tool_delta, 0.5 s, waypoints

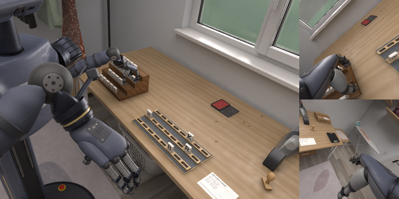R -52 421 328, 0 100 0, 93 0 -37, 96, tips 15 -12 123, 21 106 124, 4 106 125, -13 107 122, -28 104 102. L -58 723 1196, 1 100 1, -80 1 -60, 62, tips 15 -8 124, 24 -85 125, 6 -86 125, -10 -41 66, -22 -39 60. Base. Camera 1646, 4 58 82, 100 -8 0

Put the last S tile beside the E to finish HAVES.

R500500500 L512498495499500500500t500500500i500500500m500500500r500500500l500500500 B500500500
